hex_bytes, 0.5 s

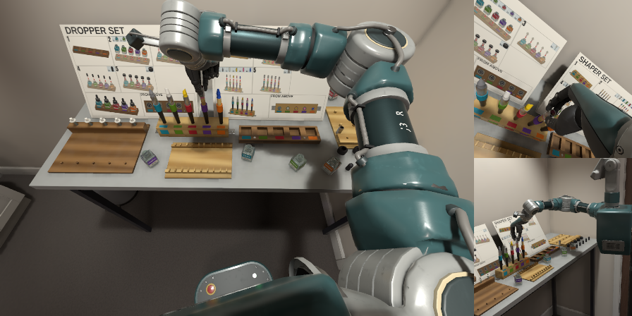R -104 343 468, -3 100 3, 11 -3 99, 8, tips 15 35 124, 24 58 126, 6 57 126, -10 42 56, -22 42 51. Base. Camera 529, 0 83 55, 100 0 0

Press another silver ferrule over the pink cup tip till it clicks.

7FC7F9987800800800FFF8008008008017F37F3807811803800800800800800800800800800
